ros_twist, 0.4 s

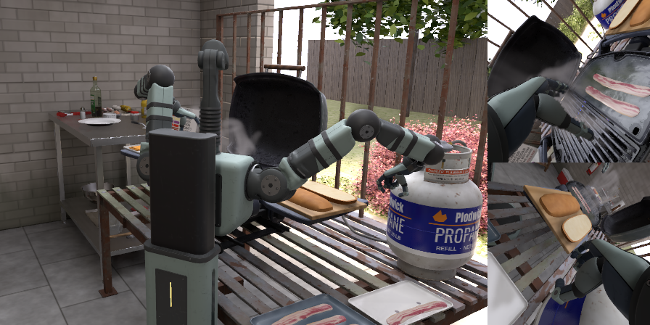R 336 -512 334, 0 0 -100, 38 92 0, 31, tips 13 9 91, 13 69 92, 5 36 62, -8 34 55. L 443 298 442, 14 -11 -98, -75 64 -18, 81, tips 13 10 103, 18 -89 104, 3 -89 105, -11 -90 102. Base. Camera -1143 -664 772, 88 40 -24, 42 -91 2

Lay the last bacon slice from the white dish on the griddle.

right_twist: {linear: {x: -0.001, y: 0.000, z: 0.001}, angular: {x: 0.00, y: 0.00, z: 0.00}}
right_gripper: {position: 0.031}
right_thumb: {thumb_x: 0.000, thumb_y: 0.000, thumb_z: 0.000}
right_index: {index_x: 0.000, index_y: 0.000, index_z: 0.000}
right_middle: {middle_x: 0.000, middle_y: 0.000, middle_z: 0.000}
right_ring: {ring_x: 0.000, ring_y: 0.000, ring_z: 0.000}
left_twist: {linear: {x: -0.001, y: 0.000, z: 0.000}, angular: {x: 0.00, y: 0.00, z: 0.00}}
left_gripper: {position: 0.081}
left_thumb: {thumb_x: 0.000, thumb_y: 0.000, thumb_z: 0.000}
left_index: {index_x: 0.000, index_y: 0.000, index_z: 0.000}
left_middle: {middle_x: 0.000, middle_y: 0.000, middle_z: 0.000}
left_ring: {ring_x: 0.000, ring_y: 0.000, ring_z: 0.000}
cmd_vel: {linear: {x: -0.046, y: -0.161}, angular: {z: -0.378}}
